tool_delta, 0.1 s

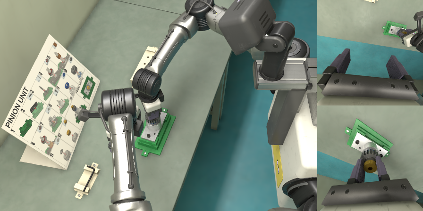R -100 1135 739, 0 100 0, -36 0 93, 31. L -143 886 500, -4 100 8, 34 -6 94, 94. Base. Camera 1285, -5 83 56, 100 6 0

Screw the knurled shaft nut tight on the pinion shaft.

R499501501500500557470 L500500500 B500500500
